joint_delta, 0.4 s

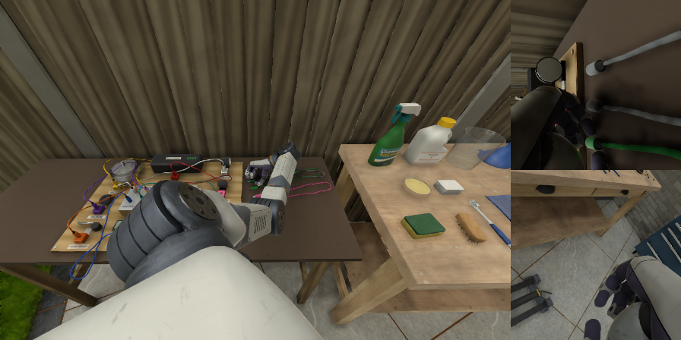R joints -46 70 67 124 79 -79 16, 392 -472 1092, 0 0 -100, 100 0 0, 6, tips 18 32 106, 18 62 108, 7 44 74, -10 40 66, -22 39 59. L joints 37 14 40 53 -64 -103 46, 392 587 801, -62 -18 -77, 27 -96 1, 10, tips 17 -29 106, 18 -65 107, 6 -44 74, -10 -40 66, -21 -39 60. Torso joints 732. Base. Head 58 43. Camera 92 69 1448, 38 62 -69, 85 -52 0

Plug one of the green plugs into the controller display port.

R500502500500500500502501t500500500i500500500m500500500r500500500l500500500 L500500500498502502500495t500497501i500504501m500500500r500500500l499500499 B500500500 E499500
